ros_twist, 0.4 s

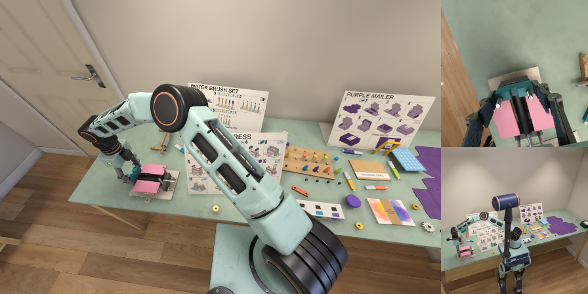R 302 570 97, 0 1 -100, 100 -2 0, 75. Base. Head 6 53. Camera -6 143 755, 60 6 -80, 11 -99 0

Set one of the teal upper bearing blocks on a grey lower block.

twist: {linear: {x: 0.002, y: 0.000, z: -0.002}, angular: {x: 0.01, y: 0.00, z: 0.01}}
gripper: {position: 0.085}
cmd_vel: {linear: {x: 0.000, y: 0.000}, angular: {z: 0.000}}
head: {pan: 0.00, tilt: 0.00}
